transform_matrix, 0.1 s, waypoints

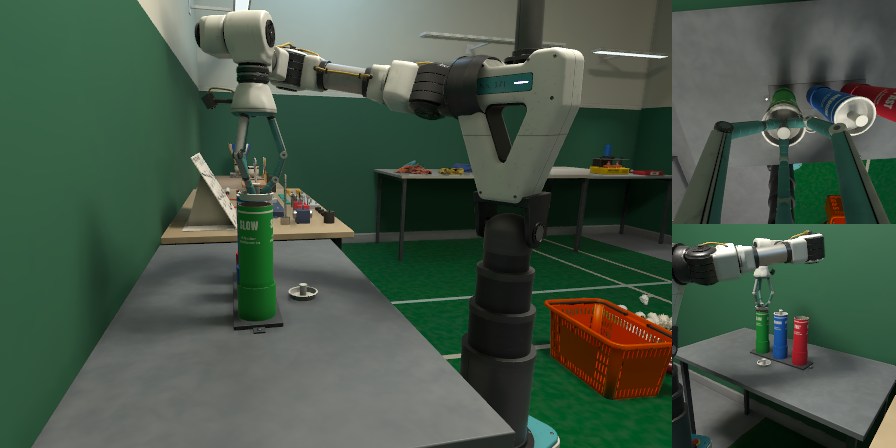R 479 -273 266, -1 0 -100, -85 -53 0, 10, tips 0 -11 198, 9 5 199, -11 6 199. Base. Camera 876 490 374, -61 -77 -20, -79 62 2
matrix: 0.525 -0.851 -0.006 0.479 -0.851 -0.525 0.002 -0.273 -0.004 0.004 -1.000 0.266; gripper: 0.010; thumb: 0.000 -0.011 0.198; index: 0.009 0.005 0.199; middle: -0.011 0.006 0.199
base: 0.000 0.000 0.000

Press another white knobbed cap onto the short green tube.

matrix: 0.524 -0.852 0.001 0.480 -0.852 -0.524 0.000 -0.273 0.001 0.000 -1.000 0.265; gripper: 0.000; thumb: 0.000 0.001 0.194; index: -0.008 -0.003 0.192; middle: 0.007 -0.003 0.191
